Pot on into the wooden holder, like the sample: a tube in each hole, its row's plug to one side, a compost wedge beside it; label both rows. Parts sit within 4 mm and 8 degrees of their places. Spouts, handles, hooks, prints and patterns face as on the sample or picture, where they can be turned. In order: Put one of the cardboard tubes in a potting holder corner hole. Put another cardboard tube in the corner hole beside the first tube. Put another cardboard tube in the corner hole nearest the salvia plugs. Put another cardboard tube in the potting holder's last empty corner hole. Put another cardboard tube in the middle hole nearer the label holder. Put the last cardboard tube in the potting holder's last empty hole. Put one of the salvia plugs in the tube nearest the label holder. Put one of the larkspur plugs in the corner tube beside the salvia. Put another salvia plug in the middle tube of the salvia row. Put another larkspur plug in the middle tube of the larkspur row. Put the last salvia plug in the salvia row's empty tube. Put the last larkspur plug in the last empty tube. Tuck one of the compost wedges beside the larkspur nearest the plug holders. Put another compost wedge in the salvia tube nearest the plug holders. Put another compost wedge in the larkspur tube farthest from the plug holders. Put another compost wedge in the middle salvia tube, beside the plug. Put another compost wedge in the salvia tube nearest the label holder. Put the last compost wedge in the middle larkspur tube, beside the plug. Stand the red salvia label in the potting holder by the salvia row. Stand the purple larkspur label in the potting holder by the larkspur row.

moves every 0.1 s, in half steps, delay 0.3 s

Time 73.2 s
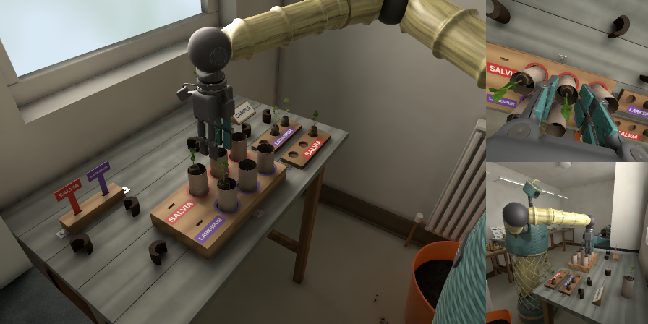C539 R483621412499600499558501581040e591552464

R501470498
R499446498
R500428500500502500500
R505424505500514500500
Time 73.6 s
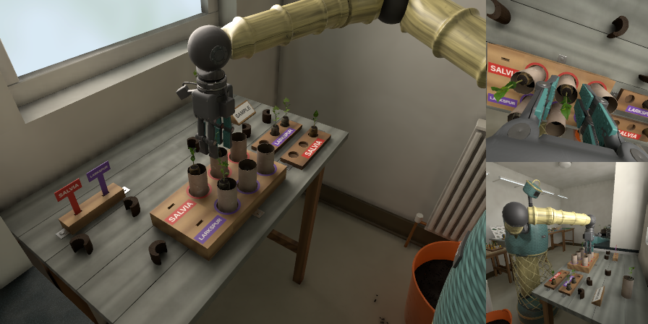C539 R483619412499600499558501581040e591551464

R512434516501528498500
R525454531501536498500
R535474547500538500500
R541490555500538500500e557502519
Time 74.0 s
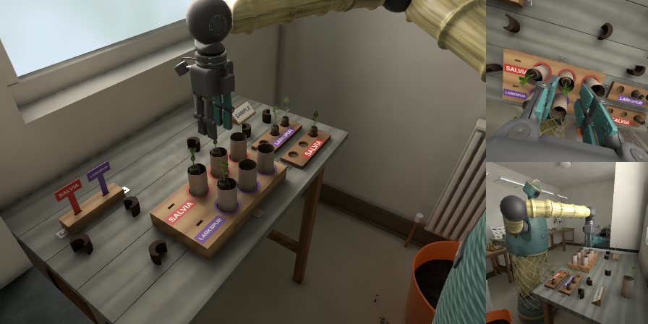C539 R484605413499600499564501577040e593544463

R543500555500538500500e557508519
R542508553500538500500e555506517
R542510553500538500500e554504515
R541512555501538498500e552508514
